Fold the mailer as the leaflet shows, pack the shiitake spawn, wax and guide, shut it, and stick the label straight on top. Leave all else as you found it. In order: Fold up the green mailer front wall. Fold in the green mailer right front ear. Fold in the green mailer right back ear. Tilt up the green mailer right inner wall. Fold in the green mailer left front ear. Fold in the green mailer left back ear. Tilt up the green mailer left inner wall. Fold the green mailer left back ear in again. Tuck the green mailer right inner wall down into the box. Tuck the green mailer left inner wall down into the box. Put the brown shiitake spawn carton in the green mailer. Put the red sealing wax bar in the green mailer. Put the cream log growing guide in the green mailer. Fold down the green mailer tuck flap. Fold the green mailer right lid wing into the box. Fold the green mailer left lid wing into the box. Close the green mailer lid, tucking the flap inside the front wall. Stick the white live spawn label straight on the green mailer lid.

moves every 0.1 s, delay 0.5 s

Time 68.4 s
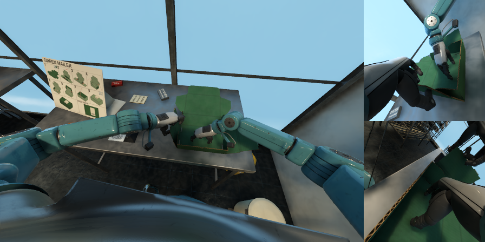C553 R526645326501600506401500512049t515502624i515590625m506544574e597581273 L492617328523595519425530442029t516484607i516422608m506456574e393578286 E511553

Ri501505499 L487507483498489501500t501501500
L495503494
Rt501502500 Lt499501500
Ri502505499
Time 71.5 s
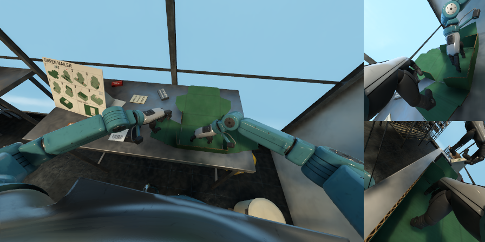C553 R526645326501600506401500512051t515503624i516593625m506544574e597581273 L482617335526596514431529434029t516483607i516422608m507457574e389580278 E511553

Ri500497501 L529511540510520503500
L525516532507514502500
Rt504503501i500497501 L520522523504507502500
Rt504504501i500496500 L513524511502503501500
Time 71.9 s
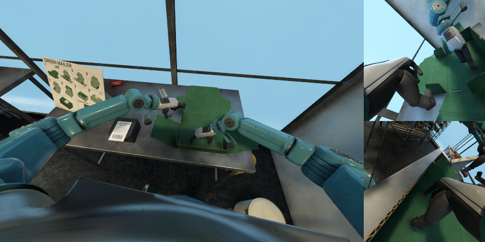C553 R526645326501600506401500512052t514502624i516594625m506544574e597581273 L495620355527594520410532469029t516483607i516422608m507457574e404577297 E511553

L508521501
Ri500495500 L502513490
L498503482
Rt504505500i499494500 L496496477
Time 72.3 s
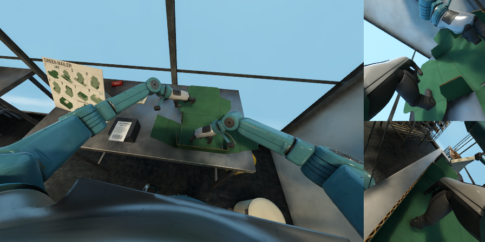C553 R525645326500600506401500512052t514502624i516593626m506544574e597581273 L508624372530592524405531500029t516483607i516422608m507457574e428577308 E511553

L496493475
Rt504506501 L496495473
Ri500493501 L497499472
Rt505507501 L497503472t505502501
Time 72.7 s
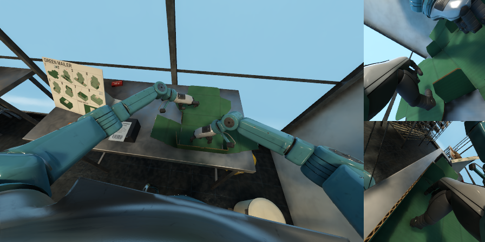C553 R525645326501600506401500512052t515501624i516593625m506544574e597581273 L512632373530592525405530503029t516483607i516422608m507457574e436580307 E511553

Ri500492501 L497508472e480502491
Rt505508500 L496513473t507502501
Ri500491501 L496517476t507503501
L497521483
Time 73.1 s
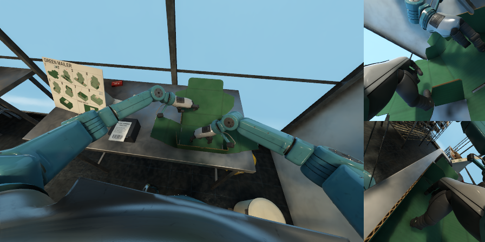C553 R525645326501600506401500511052t514501624i515593625m506544574e597581273 L511628363529592526404529503028t513482606i516422608m507457574e424581304 E511553

Rt505509501i500490502 L498522492t504504501
L498518500
Ri501489501 L498516502t499505501
Lt498506501
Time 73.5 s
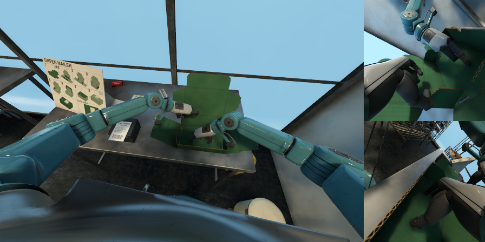C553 R525645326501600506401500511052t514501624i515593625m506544574e597581274 L510628352529592526404529503027t514482606i516422608m507457574e416581301 E511553

Lt497506501
R506509499t504505501 Lt497507501
R517493499499501499500 Lt497507501
R527473498498503500500t503501500i502492500 Lt496507501
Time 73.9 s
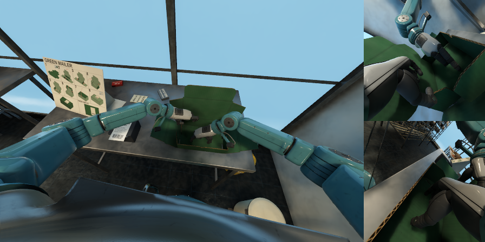C553 R525645326501600506401500511049t515504624i514592626m506544574e597581274 L510630347529592526404529502026t520481606i516422608m507457574e414582300 E511553

R528455500498507504500t499496500i501501500 Lt496508501
R526453499497511505500t497494499i500507499 Lt496508500
R521460498498516506500i499508499
R517471497499522506500
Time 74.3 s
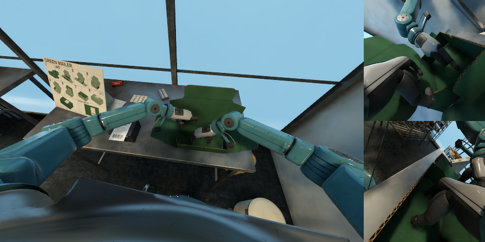C553 R526645326501600506401500512044t516507625i514589626m506544574e597581274 L510631347528593525404528502027t519481607i516422608m507457574e414582300 E511553

R511486494500528504500t499499500i500502500 Lt499508500
R506498491501532503500t499499500 Lt500508500
R503504490503534503500 Lt501508500
R502506490504535503500 L497515501
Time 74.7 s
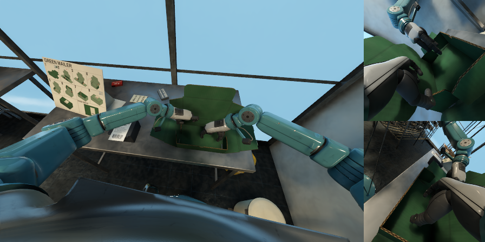C553 R537629324498600504402497522043t517506625i516585626m506544574e609574268 L509631347528593526404528502028t515482607i516422608m507457574e414582300 E511553

R501506491504536503500 Lt503507499
R501506492504536502500 Lt504507499
R502506492504536502500
R502508492504534502500 Lt505507499
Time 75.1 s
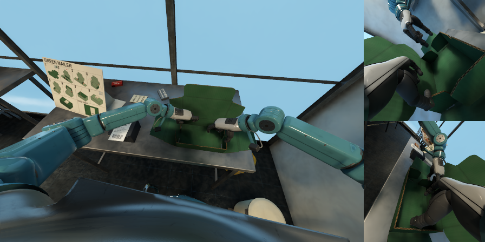C553 R542622321493600506419491557049t516503624i515591625m506544574e618572257 L509631347528592526404528502029t513483607i516422608m507457574e414582299 E511553

R502517494503526502500e478526487
R501527497501517501500e483518489 Lt506507499
R501530502500509500500e488512493 Lt507506499
R500526507
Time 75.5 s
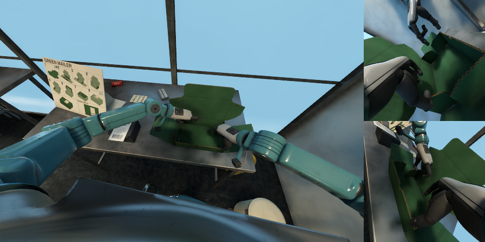C553 R543624316495599515458484590049t515503624i515590625m506544574e616583246 L509631347528592526404529502029t513484607i516422608m507457574e414582299 E511553

R501514512 Lt507506499
R502501514 Lt507506499
R500494503
R499490490 L497515498498500499500t507505499
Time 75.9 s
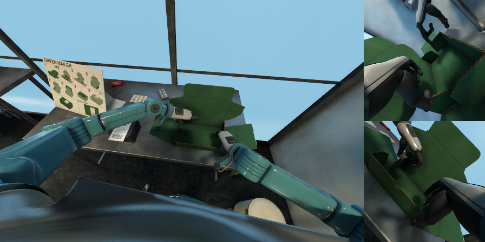C553 R544630313499598521496479598049t515503624i515590625m506544574e608594240 L509631347528592526404528503030t513484607i516422608m507457574e414582299 E511553

R504476489499500500500
R512463497498499502500 L498515497
R528466504496498504500 L498515497t507506499
R544475508494498506500e540459494
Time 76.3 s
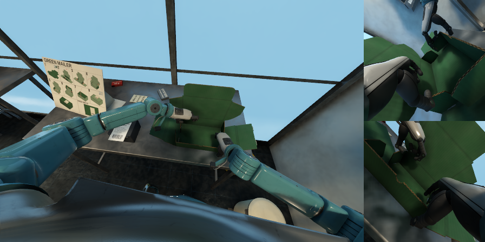C553 R544636316500598521499479598049t515503624i515590625m506544574e605596240 L509631348528592526404528503030t515484607i516422608m507457574e414582299 E511553

R553480510492498508500 Lt508506499
R555482511492498509500
R555482511492498509500
R551483510493498508500
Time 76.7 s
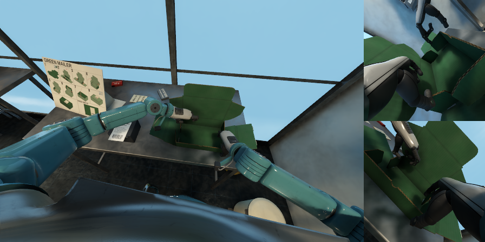C553 R546626313498598520499480598049t515503624i515590625m506544574e609593240 L509631348528592526404528503029t515484607i516422608m507457574e414582299 E511553

R531489507496499505500
R510497503
Lt508505499
hold
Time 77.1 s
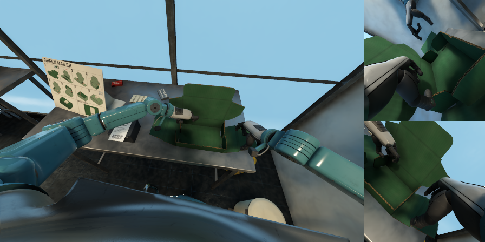C553 R567616316487599510497490599049t515503624i515590625m506544574e626574235 L509631348528592526404528503029t516484607i516422608m507457574e414582299 E511553

hold
hold
hold
R499501500
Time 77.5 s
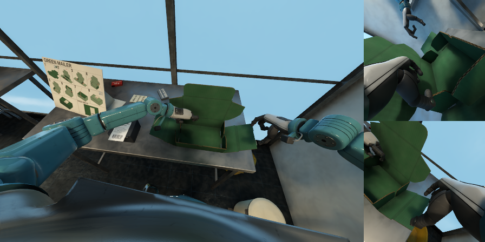C553 R581611319480598503496496600049t515503624i515590625m506544574e631563231 L509631348528592526404528503029t516484607i516422608m507457574e414582299 E511553

hold
hold
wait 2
Rt500499500i500502500m500500502
Rt500495500i502506500m499502517
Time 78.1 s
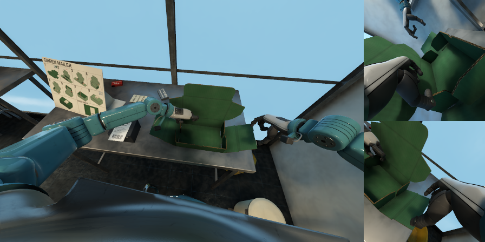C553 R581611318480598503496496600049t515503624i515590625m506544574e631563231 L509631348528592526404528503029t516483607i516422608m507457574e414582299 E511553

Rt500490500i504510500m498521540
Rt500487499i505509500m498544545
Ri504509499m499554532
Rt500495499m500537512
Rm500523500
Rm500511499
hold
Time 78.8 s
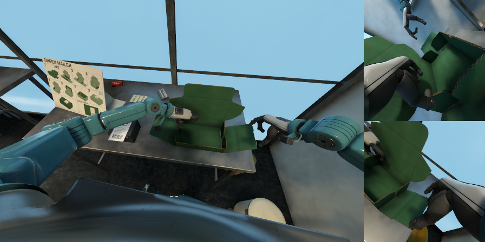C553 R581611318480598503496496600066t515495624i518599625m505553605e631563231 L509631348528592526404528503029t516483607i516422608m507457574e414582299 E511553

Rm500502500e498505499
Re494514497
Re491521496
R499501501e490524496 Lt507506500
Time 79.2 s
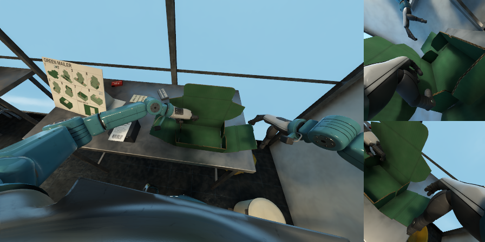C553 R581611318480598503496496600096t515488623i521606624m504602626e631563231 L509631348528592526404528503029t516483607i516422608m507457574e414582299 E511553

Re488525497
Re485527497
Re482528498
Re482526499
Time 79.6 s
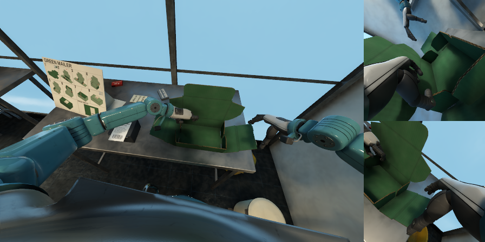C553 R581612318480598503496496600096t515488623i521606624m504606626e630566231 L509631348528592526404528503029t516483607i516422608m507457574e414582299 E511553

hold
hold
R501500501
hold
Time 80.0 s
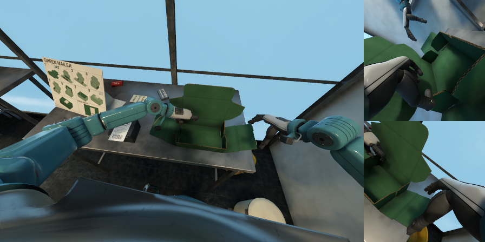C553 R580612318480598503496496600096t515488623i521606624m504606626e625577229 L509631348528592526404528503029t516484607i516422608m507457574e414582299 E511553

hold
R513514491504506510500
R526527481508512519500 Lt507505499
R533532475510514522500
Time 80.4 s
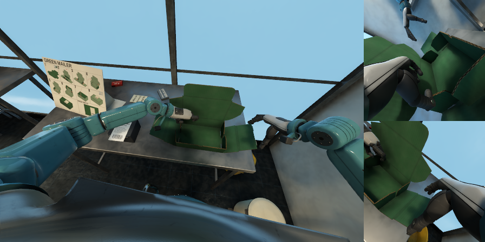C553 R580612318480598503496496600096t515488623i521606624m504606626e620584228 L509631348528592526404528503029t516484607i516422608m507457574e414582299 E511553

R532532477510514522500
R525535482508511517500
R517538488506508511500
R506537495503505506500
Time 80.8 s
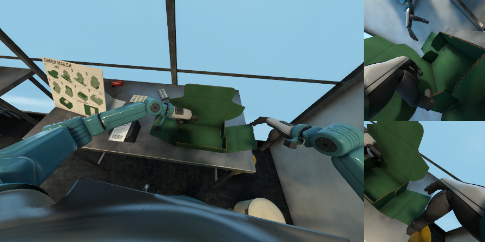C553 R584615315471595508502492600096t515488623i521606624m504606625e621583223 L509631348528592526404528503029t516484607i516422608m507457574e415582299 E511553

R496533500
R484520503
R474505504
R471491505500500496500
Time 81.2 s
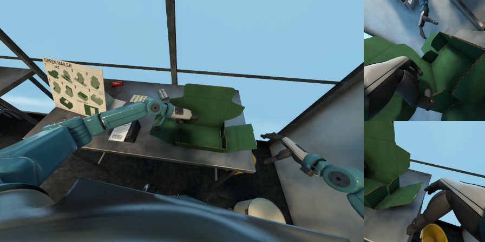C553 R595629307449581527523483596096t515488623i521606624m504606625e620580202 L509631348528592526404528503029t516483607i516422608m507457574e414582299 E511553

R475483505500501492500
R478479504501502489500
R479477504501502488500
R477479504503502487500
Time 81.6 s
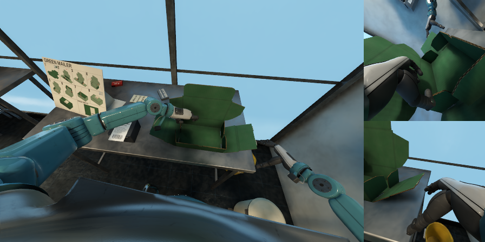C553 R591640307446579530527482595096t515488623i521606624m504606625e615585201 L509631348528592526404528503029t516483607i516422608m507457574e414582299 E511553

R474482505505503487500
R471486505506503488500
R470489506508503489500
R469493506510503490500
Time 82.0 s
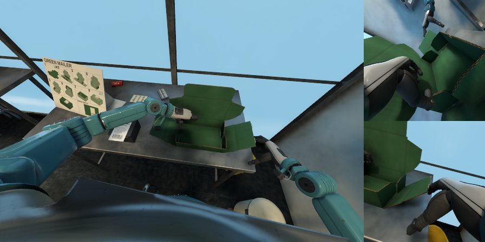C553 R581633308457584532526478594096t515488623i521606624m504606625e605594199 L509631348528592526404528503029t516483607i516422608m507457574e414582299 E511553

R468497506511504491500e451510494
R466502507511503490500e456506494
R466506508511502490500i503499501e460502494 Lt507504499
R476505506507501492500e475500496 Lt506503499
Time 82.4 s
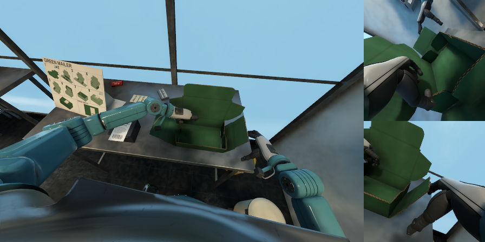C553 R570625311474588540525466591096t515488623i521606624m504606625e589604199 L509631348528592526404528503029t516483607i516422608m507457574e414582299 E511553

Ri502499501e490500499 Lt505501499
Lt504500498
Lt501499498
Ri500501500 Lt496498499
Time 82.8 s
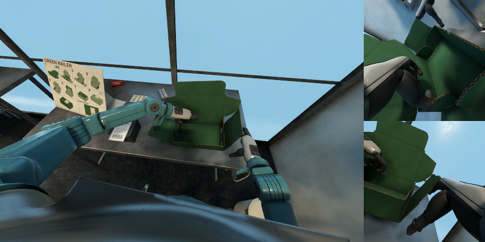C553 R558623314489582556525448582096t515488623i520607624m504606625e569608196 L508631348527593526404527503032t517486607i516422608m507457574e414582300 E511553

Ri499501500 Lt495498500
Lt495498500
R501500499
hold
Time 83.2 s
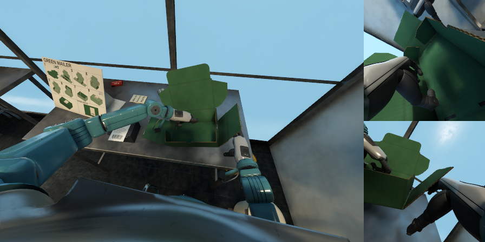C553 R554624314493580559523444579096t515488623i522605624m504606625e562608194 L509634346527593525404528502032t522486607i516422608m507457574e414583298 E511553

hold
hold
hold
hold
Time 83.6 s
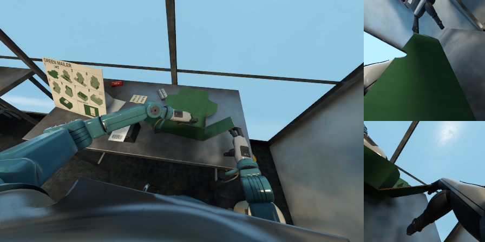C553 R554624314493580559523443579096t515488623i521606624m504606625e562608195 L509634346529593525404529503029t517484607i516422608m507457574e414584298 E511553

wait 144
Re506500500
Re515500502
Re522500503
Rt500504501i500497501e525499505
R510497498498500501500t500510501i500491501m500494500e535496506 L500501500500500501500
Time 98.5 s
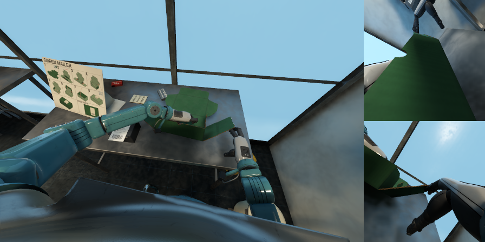C553 R554624314493580559523444579096t515488623i521606624m504606625e562608194 L509635346529592525404529502029t516483607i516422608m507457574e414584298 E511553

R526491496493500502500t500515501i500486501m500488500 L500503500501500502500
R528479499487499502500t500513500i500488500m500489500 L500507499501500505500
R518467505482498500500t500512500i500489500m500489500 L500510497502500508500
R504462510478498498500t500513500i500489500m500488500 L500513497502500510500
